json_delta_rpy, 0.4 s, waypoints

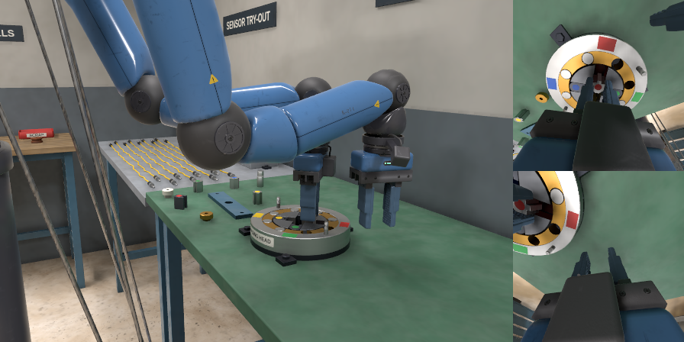R 485 -232 933, 0 0 -100, 94 -35 0, 36. L 434 -107 920, 0 0 -100, -78 -63 0, 21. Base. Camera -86 -719 1188, 53 82 -23, 84 -54 0

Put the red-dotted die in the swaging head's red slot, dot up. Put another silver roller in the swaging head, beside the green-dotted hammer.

{"right": {"position": {"x": 0.2, "y": 0.2, "z": 0.2}}, "left": {"position": {"x": -0.1, "y": 0.2, "z": -5.5}, "grip": 0.39}, "base": {"forward": -0.1, "left": 0.1, "turn_left": 0.0}}
